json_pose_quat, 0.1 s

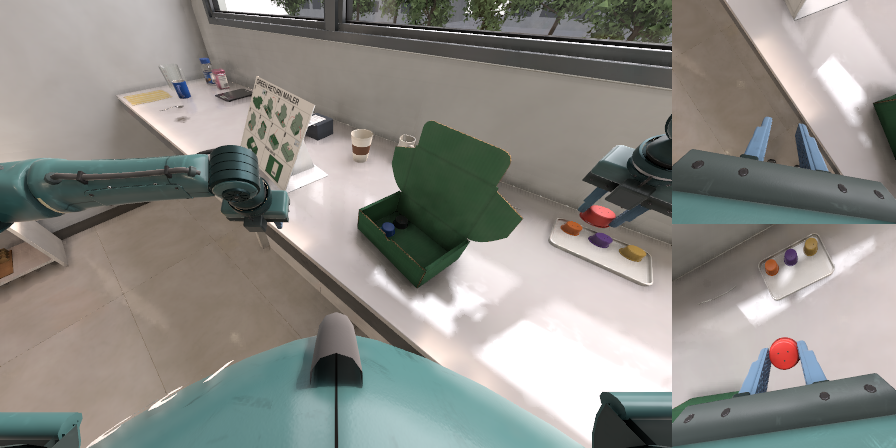R 413 -491 1044, 24 -32 -92, -83 -56 -1, 37. L 464 151 964, 43 6 -90, 2 -100 -5, 34. Base. Head 0 46. Camera 110 0 1325, 70 0 -72, 0 -100 0
{"right": {"position": [0.413, -0.491, 1.044], "rotation": [0.089, 0.865, -0.458, 0.183], "gripper": 0.037}, "left": {"position": [0.464, 0.151, 0.964], "rotation": [0.028, -0.975, -0.006, -0.221], "gripper": 0.034}, "base": [0.000, 0.000, 0.000], "head": [0.001, 0.800]}

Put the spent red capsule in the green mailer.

{"right": {"position": [0.402, -0.439, 1.058], "rotation": [0.089, 0.866, -0.460, 0.176], "gripper": 0.028}}
